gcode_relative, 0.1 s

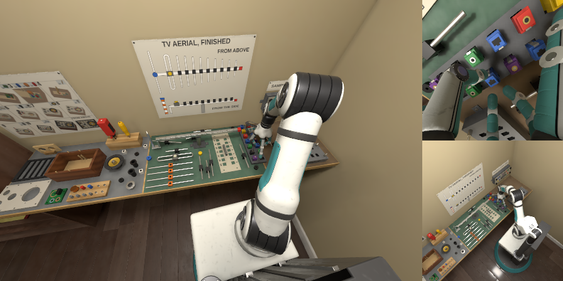R 505 -252 60, 0 0 -100, -7 -100 0, 35, tips 0 -26 146, 111 -36 131, 15 21 146, -15 21 146, -113 -37 129. Base. Camera 17 168 758, 63 -15 -77, -23 -97 0

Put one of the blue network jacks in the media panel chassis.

G91 G1 X-0.2 Y-0.2 Z-6.8 A0.0 B0.0 C0.0 S35.1
